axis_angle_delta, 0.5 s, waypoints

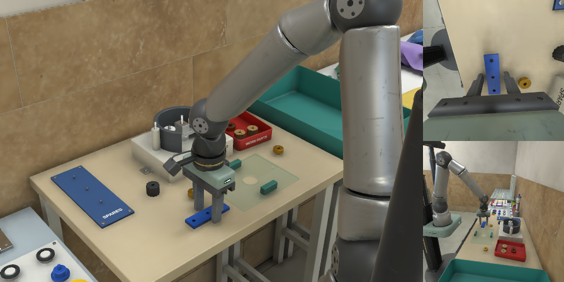R 414 4 14, 0 0 -100, 100 1 0, 45. Camera -239 576 710, 64 -57 -52, -66 -75 1

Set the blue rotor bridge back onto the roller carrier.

position: 0.0 0.0 0.0; rotation: -0.59 -0.56 0.58 0.1; gripper: 0.0
